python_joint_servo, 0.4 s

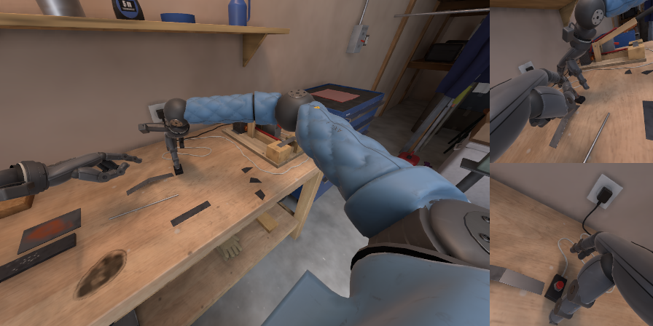R joints 108 29 -102 77 68 -62 71, 710 -166 954, 3 13 -99, 98 -21 0, 96, tips 16 -13 122, 29 106 123, 6 107 125, -13 40 67. L joints 99 32 -91 86 117 -31 -7, 607 -1 996, -6 -49 -87, -61 71 -35, 0, tips 37 -80 93, 30 -113 120, 6 -39 70, -13 -36 64. Torso joints 283. Camera 155 -55 1299, 62 -50 -60, -63 -78 0
right.servo_j([1.879, 0.507, -1.772, 1.342, 1.184, -1.077, 1.239])
right.gripper.move(0.096)
right.move_thumb(0.016, -0.013, 0.122)
right.move_index(0.029, 0.106, 0.123)
right.move_middle(0.006, 0.107, 0.125)
right.move_ring(-0.013, 0.040, 0.067)
left.servo_j([1.733, 0.564, -1.596, 1.502, 2.036, -0.547, -0.124])
left.gripper.move(0.000)
left.move_thumb(0.037, -0.080, 0.093)
left.move_index(0.030, -0.113, 0.120)
left.move_middle(0.006, -0.039, 0.070)
left.move_ring(-0.013, -0.036, 0.064)
torso.move(0.283)

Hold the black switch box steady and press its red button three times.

right.servo_j([1.863, 0.516, -1.776, 1.355, 1.165, -1.066, 1.253])
right.gripper.move(0.078)
right.move_thumb(0.017, -0.001, 0.124)
right.move_index(0.028, 0.089, 0.125)
right.move_middle(0.006, 0.094, 0.125)
left.move_thumb(0.036, -0.077, 0.095)
left.move_index(0.029, -0.110, 0.120)
left.move_middle(0.006, -0.040, 0.065)
left.move_ring(-0.013, -0.037, 0.059)
